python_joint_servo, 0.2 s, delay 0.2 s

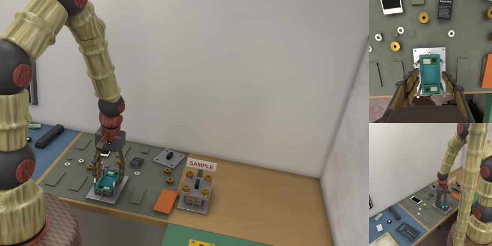R joints -5 5 39 113 -1 24 -15, 439 35 53, 0 -1 -100, 36 -93 0, 66. Torso joints 206. Base. Camera -430 -691 883, 78 41 -47, 52 -85 12
arm.servo_j([-0.087, 0.080, 0.673, 1.968, -0.013, 0.423, -0.270])
arm.gripper.move(0.066)
torso.move(0.206)
base.move(0.000, 0.000, 0.000)

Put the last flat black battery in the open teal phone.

arm.servo_j([-0.088, 0.071, 0.668, 1.973, -0.012, 0.432, -0.270])
arm.gripper.move(0.063)
